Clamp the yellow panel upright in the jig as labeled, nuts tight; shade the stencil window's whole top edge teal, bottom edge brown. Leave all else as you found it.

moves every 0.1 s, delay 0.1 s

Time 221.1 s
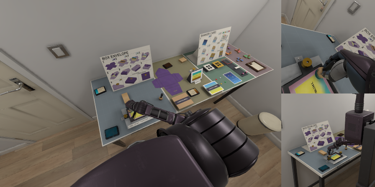C557 R478670320493599507425490566007t513527604i520548605m505546605r491536547l482535542e561623278 E471557

R498500503t501512496m500496498
Rt501510497i499493498m500497499
R499501502t501508498i499494498m500498500
R503501502
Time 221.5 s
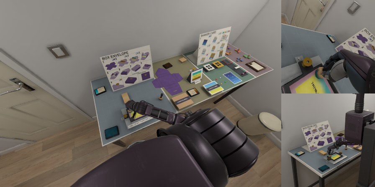C557 R478670321493599507425490566006t513528604i520548605m505546605r491536547l482535542e561623278 E471557

R506501503m500498499
R501501501t501510497m500497499
R495501498t501512496i498493497m500497498
R493500497
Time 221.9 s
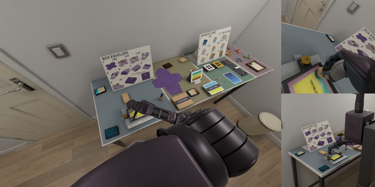C557 R479670321493599507425490566006t513527604i520547605m505546605r491536547l482535542e562622278 E471557

hold
Ri499492497
R499501500t501508498i499494498m500498500
hold
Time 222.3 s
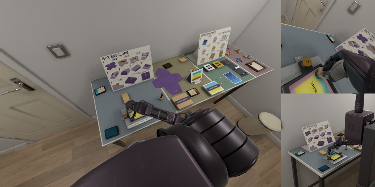C557 R478670321493599507425490566006t513528604i520548605m505546605r491536547l482535542e561623278 E471557

hold
Rt501510497m500498499
Rt501511496i499493497
Rt501513496i499492497m500497498
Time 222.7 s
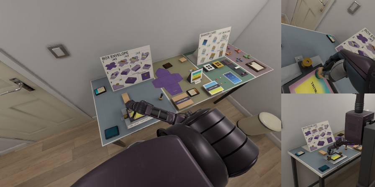C557 R478670321493599507425490566007t513527604i520547605m505545605r491536547l482535542e561623278 E471557

R504501502t501512496
R513501505
R522501509
R528501511
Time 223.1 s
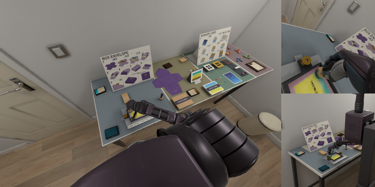C557 R480670321493599507425490566006t512528604i521547605m505546605r491536547l482535542e563622278 E471557

R530501513
R531501513
R529500513
R528501512499500500500
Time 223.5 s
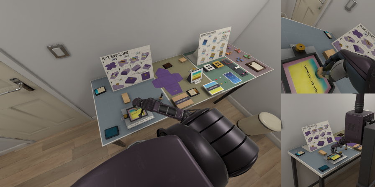C557 R491670326493599507425490566006t512528604i521547605m505546605r491536547l482535542e572616280 E471557

R521501508
hold
R503500499
R501501496
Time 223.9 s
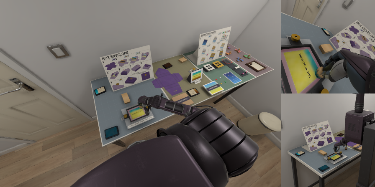C557 R499670329492599507425490566006t512528604i521547605m505546605r491536547l482535542e578610282 E471557

hold
R499501500t503511497i497492497
R498501503
R498501503
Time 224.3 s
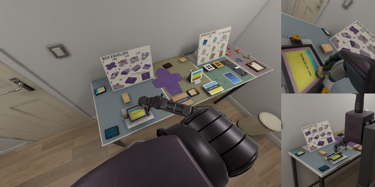C557 R500670329492599507425490566006t512528604i521547605m505546605r491536547l482535542e578610282 E471557

R496501501
R493500498
hold
R500500500
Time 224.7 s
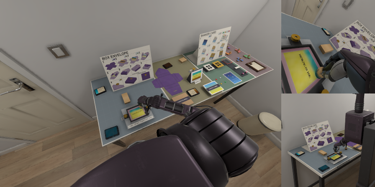C557 R499670329493600507425490566006t514528604i519548605m505545605r491536547l482535542e577611282 E471557

R499501500
R490501495
R477501489t501510497i499492497m500498500
R470500487t501511496i499491496
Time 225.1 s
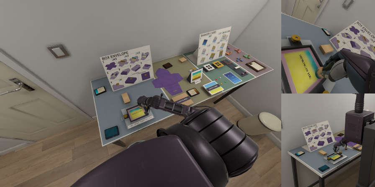C557 R497670329492600507425490566006t514528604i519548605m505545605r491536547l482535542e576612282 E471557

R467500486t501512496m500497499
R467501486
R468501487t500508498i498494498m500499500
R470501489t500509497
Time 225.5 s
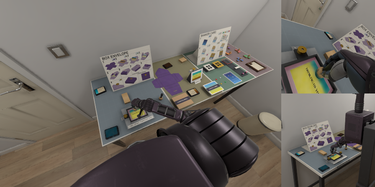C557 R486670323493600507425490566006t513528604i520547605m505545605r491536547l482535542e568619279 E471557

R477501491t501510497i498493497m500498499
Rt501512496i498491497m500497499
R497500497
R501500495
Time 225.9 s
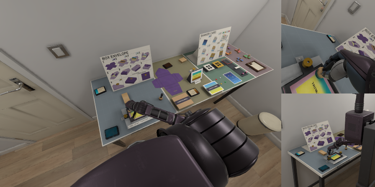C557 R477670320493600507425490566006t513528604i520547605m505545605r491536547l482535542e561623277 E471557

R501501496
R499501500m500496498
R498501504
hold
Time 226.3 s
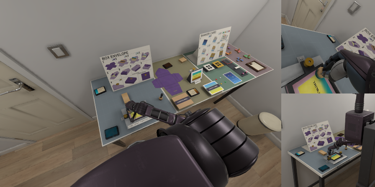C557 R478670319492599507425490566006t513528604i520547605m505545605r491536547l482535542e561623277 E471557

R501501503
R505501503
hold
R498500499
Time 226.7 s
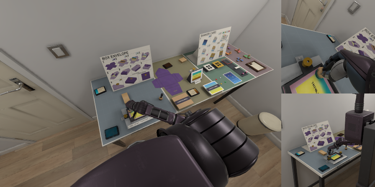C557 R478670321492600507425490566006t513528604i520547605m505545605r491536547l482535542e561623277 E471557

R494500498
R494501498
hold
hold
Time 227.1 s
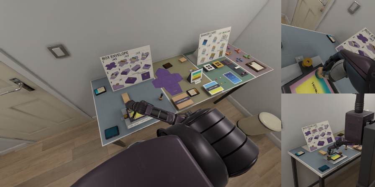C557 R477670320493600507425490566006t513528604i520547605m505545605r491536547l482535542e560623277 E471557

hold
hold
R501499499
R503497498
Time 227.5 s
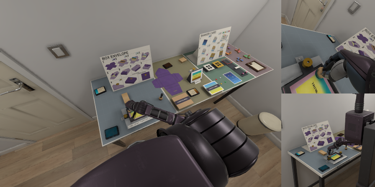C557 R477670320493600507425490566006t513528604i520547605m505545605r491536547l482535542e560623277 E471557

R503492498
R500487498500499500500t501508497i498493497m501498499
R487481495500497500500
R472479490500495500500
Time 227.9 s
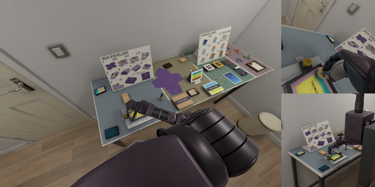C557 R478667320492600506425490565006t513528604i520547605m505545605r491536547l482535542e562622277 E471557

R457485485500493500500t501509498i499494498m500499500
R449494482500492500500e460512507
R445500481500492500500e455511505
R444502480500492500500e453509503
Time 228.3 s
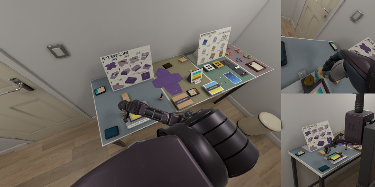C557 R465662315492600506420490559007t513527604i520547605m506546606r491536547l482535542e551625280 E471557

R445503480500492500500t501509497i498492497m500497498
R447505481500492500500t501511497m500496498
R456507484500493500500t501512496i498491496
R469511489500495501500
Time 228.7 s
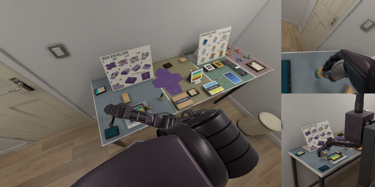C557 R443663307492600505414491550007t513527604i519547605m506546605r491536547l482535542e533628281 E471557

R481518493500497501500m499496498
R489522496500498500500t502512496
R495518497t502510497i499493498m499497499
R498511498t502508497
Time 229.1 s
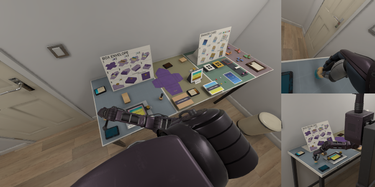C557 R434669304491600504411490545006t513528604i519547605m505546605r491536547l482535542e525628279 E471557

R499506499m500498499
R500505499t501506498i499495498
Rt500502500i500498499m500499500
Rt500499500i500502500m500502500
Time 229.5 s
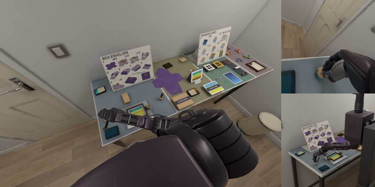C557 R433672304491600504411490545006t513527604i520547606m505545605r491536547l482535542e524628279 E471557

Rt500498500i500504500m500504500
R499501500t500496500i500506500m500506500
Rt500487500i499515500m500517500r500499504l501498502
Rt500489500i500512500m500514500r500499503l500498504
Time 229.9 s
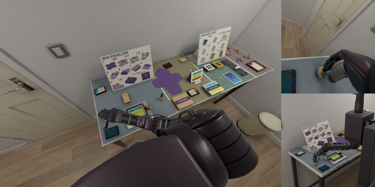C557 R434673304492600504411491545013t513525604i520551605m505549605r491536547l482535542e524628279 E471557

Rt500495500i500508500m500509500r500498506l500499503
Rr500500503l500500505
Rr500500503
Rr500500502
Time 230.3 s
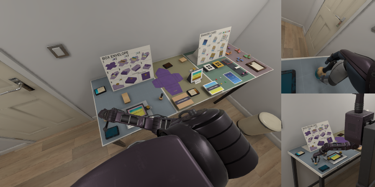C557 R434673304491600504411490545034t513516604i520562605m505562605r492534552l482533546e524628279 E471557

hold
Rr500500502l501500501
hold
Rr500500501
Rr500499501
R500496500
R500490500
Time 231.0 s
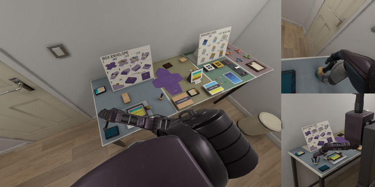C557 R433673304491600504411490545033t513517604i520562605m505562605r492534555l482533550e524628279 E471557

R500485500
R500484500
R500477500
R500466499
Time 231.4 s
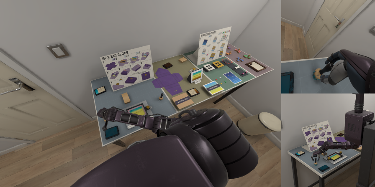C557 R434668304491600504411490545033t513517604i520562605m505562605r492534556l482533550e524628279 E471557

R508463503501502500500
R523472510501505500500e519496513
R536484515500508500500e532496512
R543492518500508500500
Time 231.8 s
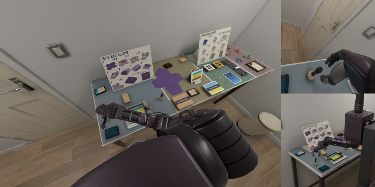C557 R438656305491599505413490547033t513517604i520562605m505562605r492534556l482533550e527627282 E471557

R546498519499508500500
R550500521500508500500
R551501521500508500500
R552502522500508500500
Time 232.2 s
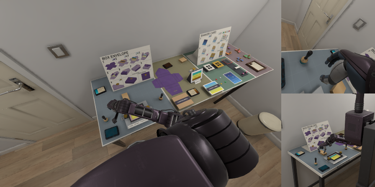C557 R455654313491599506418490557033t513517604i520562605m505562605r492534556l482533550e543626284 E471557

R551502522500508500500
R551501522500508499500
R551501521500508499500
R551501521500508499500
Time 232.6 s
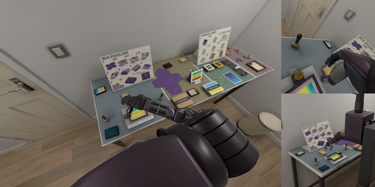C557 R476654322492599506425490565033t513517604i520562605m505562605r492534556l482533550e561620284 E471557

R552502521500508500500
R552501522501508500500
R552501522501508500500
R551501522500508499500e534467501
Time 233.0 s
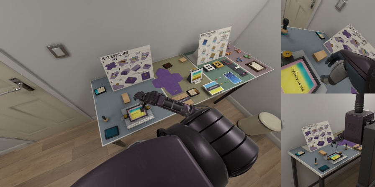C557 R496655330493599507432490573033t513517604i520562605m505562605r492534556l482533550e577611283 E471557

R551501522500508499500
R550501522500508499500
R550502521500508500500
R548501520500507500500
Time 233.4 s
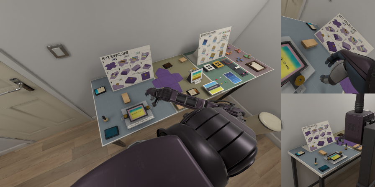C557 R517655339494599508441490580033t513517604i520562605m505562605r492534556l482533550e589598282 E471557

R542501517500506500500
R534501514500505499500
R527503512500505499500
R524505510500505499500
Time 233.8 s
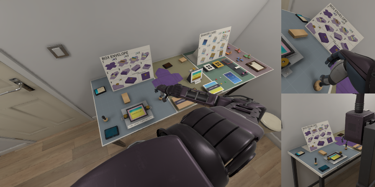C557 R534656346494599509448490585033t513517604i520562605m505562605r492534556l482533550e595588283 E471557

R518504508501504500500
R510502504
hold
hold
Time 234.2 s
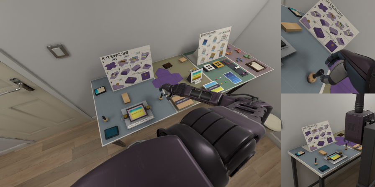C557 R542657350495599509452489587033t513517604i520562605m505562605r492534556l482533550e596586282 E471557

hold
hold
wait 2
R498513500
R498526500
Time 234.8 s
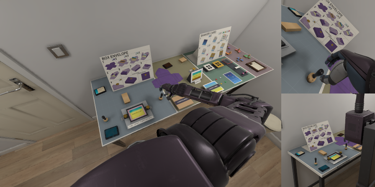C557 R542657350495599510452489587033t513517604i520562605m505562605r492534556l482533550e597586282 E471557

R498534500
R498533500499500500500
R498526500
R498517500
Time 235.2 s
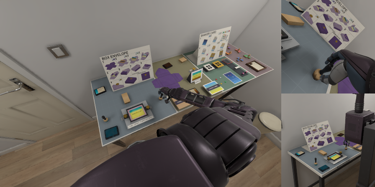C557 R541670350495599509452490587033t513517604i520562605m505562605r492534556l482533550e592594281 E471557

R499508499
hold
hold
Rt500504500i500494500m500495500
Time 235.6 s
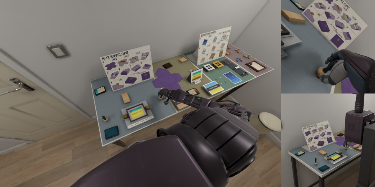C557 R541673350495599509452490587033t513517604i520562605m505562605r492534556l482533550e590597281 E471557

hold
Rt500504500i500494500m500495500
Rt500504500i500494500m500495500
Ri500494500m500495500
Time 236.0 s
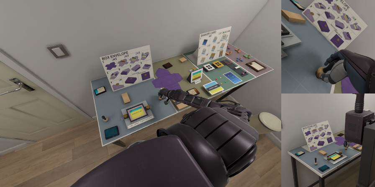C557 R541673350495599509452490587023t513521604i520556606m505557605r492534556l482533550e590597281 E471557

Rt500503500i500494500m500495500
Rt499504500i500494500m500495500
Ri500494500m500495500
Rt500504500i500494500m500495500
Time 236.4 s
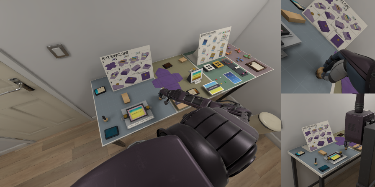C557 R541673350495599509452490587013t513524604i520549606m505550606r492534556l482533550e590597281 E471557

Rt500499500i500494499m501495499
Rt500499500i500499499m501497500
Rt501506499i499496499m500498499r500500499
Rt501513496i498496498m499497498r500500498l500500498
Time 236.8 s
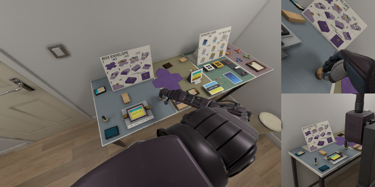C557 R541673350495599509452490587010t512523605i521546606m506547606r492534556l482533550e590597281 E471557

Rt502515496i498494498m499496497r500500497
Rt501511497i499495498
Rt502509498i499494498r500500498l500500498
Rm500496498r500500498
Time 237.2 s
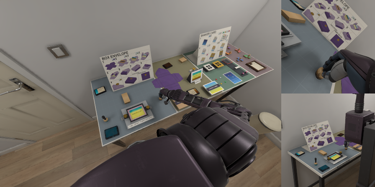C557 R541673350495599509452490587008t512526604i520546606m505547605r492533553l482533548e590597281 E471557

Rr500500498l501500498
hold
Rm500497499r500500498l500501498
R499498500
R499494500
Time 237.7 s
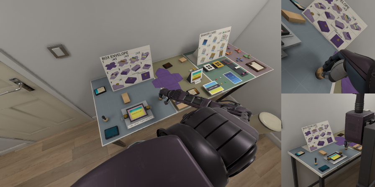C557 R541673350495599509452490587008t513526604i521546606m505547605r492533551l483534545e590597281 E471557

R500485503501502500500r500501498l500500498
R502475508503505501500
R505473516505509503500
R508479523507512504500t501510497r500501499l500501499
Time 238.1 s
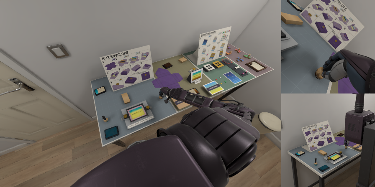C557 R542668351495599510455488588007t513526604i521546606m505547605r492534548l482534543e592595281 E471557

R510488528507514504500
R511493530507515504500i498493497m500496498
R511494531508515504500t501511497r499501499
R510495530508515504500t502511497
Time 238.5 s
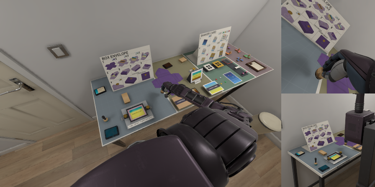C557 R545662362492598520472478593007t512526604i521546606m505547605r492535547l482535542e589600278 E471557

R508496524506511503500t502513496i498493497m500495498
R504498512504506502500i498492497r500501500
hold
Rt502511497i498493498
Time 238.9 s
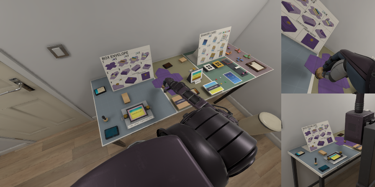C557 R549660371491595529487470594007t512527604i520546606m506547605r491536547l482535542e584607278 E471557

Rt502509497i498494498m499496498
hold
hold
Rm500497499 B499499501
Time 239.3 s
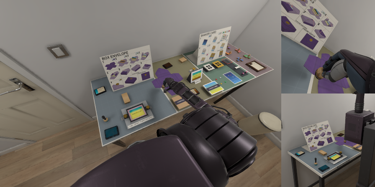C557 R549660371491595530488469594007t512526604i520546606m505547605r491536547l482535542e583607277 E471557

B497495504
B495489508
R500500500 B492482513
B489476518
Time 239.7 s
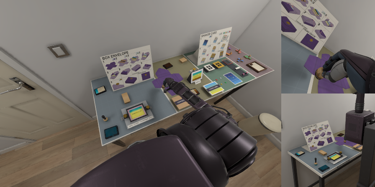C557 R550660371491595530487469594007t512526604i520546606m505547605r491536547l482535542e584607278 E472557

B486470523
B484465527
B482460531
B480455534
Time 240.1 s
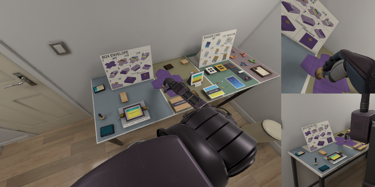C557 R549660372491595530487469594007t512526604i520546606m505547605r491536547l482535542e584607278 E472557

B478451537
B476448540
B475444543
B474441545
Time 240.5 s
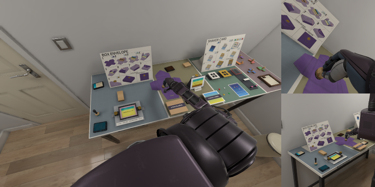C557 R549660371491595530487469594007t512526604i520546606m505547605r491536547l482535542e584607278 E471557

B473438546
B472437548
B472436549
B472435550
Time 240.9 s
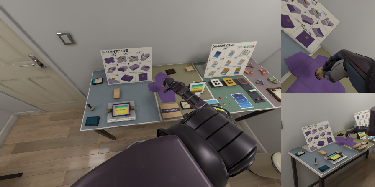C557 R549660372491595530487469594007t512526604i520546606m505547605r491536547l482535542e583607278 E471557

B472436548
B472437548
B473438547
B474440546
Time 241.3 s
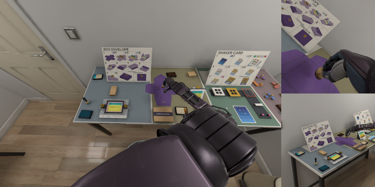C557 R549660371491595530487469594007t512526604i520546606m505547605r491536547l482535542e583607278 E471557

B475442544
B476446541
B477450538
B479454535
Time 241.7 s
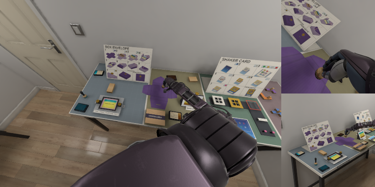C557 R549660371491595530487469594007t512526604i520546606m505547605r491536547l482535542e583607278 E471557

B481459532
B483464528
B485469524
B488474520
